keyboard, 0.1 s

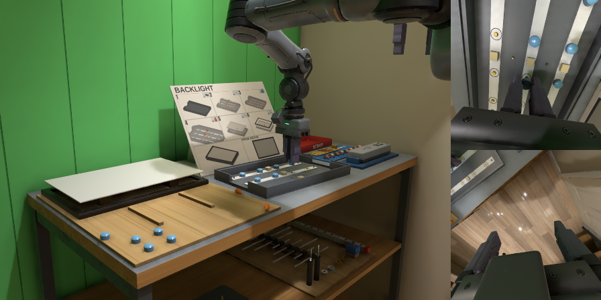R 490 -28 1041, 0 100 0, 95 0 31, 94. L 200 287 1145, 0 100 0, -62 0 78, 17. Base. Camera 342, 0 22 97, 100 0 0

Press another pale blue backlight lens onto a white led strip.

L> d2 f1 w1 x17
